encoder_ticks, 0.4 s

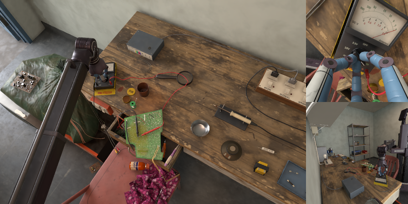R joints -67 273 273 0 -90 82, 437 908 49, 0 0 -100, 96 -26 0, 4, tips 0 -8 146, 13 7 147, -6 2 145. Torso joints 596. Camera 631 169 1059, 2 47 -88, 97 -22 -10
1286,273,273,2046,1026,2984,4,0,-8,146,13,7,147,-6,2,145,596

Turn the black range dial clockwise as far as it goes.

1285,271,271,2051,1024,3008,0,0,2,141,-4,-2,138,6,-3,138,595
